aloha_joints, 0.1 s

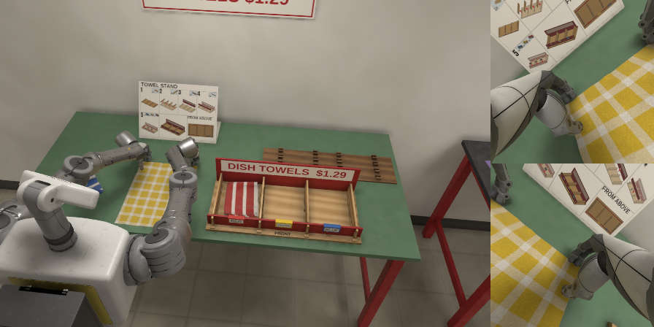R joints 70 10 -74 24 65 -43 31, 861 -115 20, -11 0 -99, 99 9 -11, 53, tips 13 17 134, 25 86 136, 7 86 135, -11 43 72. L joints 75 12 -99 26 87 -37 36, 865 119 23, -10 0 -99, -99 6 10, 53, tips 13 -17 134, 26 -88 136, 6 -86 136, -11 -44 72. Torso joints 767. Base. Camera -453 -502 1363, 71 6 -70, 10 -99 1
[1.311, 0.207, -1.730, 0.456, 1.513, -0.646, 0.633, 0.51, 0.013, -0.017, 0.134, 0.026, -0.088, 0.136, 0.006, -0.086, 0.136, -0.011, -0.044, 0.072, 1.226, 0.180, -1.284, 0.424, 1.130, -0.753, 0.536, 0.51, 0.013, 0.017, 0.134, 0.025, 0.086, 0.136, 0.007, 0.086, 0.135, -0.011, 0.043, 0.072, 0.767, 0.000, 0.000, 0.000]

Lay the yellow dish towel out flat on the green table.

[1.371, 0.375, -1.838, 0.815, 1.363, -0.630, 0.942, 0.67, 0.012, -0.009, 0.134, 0.026, -0.095, 0.135, 0.007, -0.095, 0.136, -0.011, -0.044, 0.072, 1.140, 0.311, -1.129, 0.749, 0.871, -0.895, 0.694, 0.69, 0.012, 0.009, 0.134, 0.025, 0.097, 0.136, 0.007, 0.099, 0.136, -0.011, 0.043, 0.071, 0.765, 0.000, 0.000, 0.000]
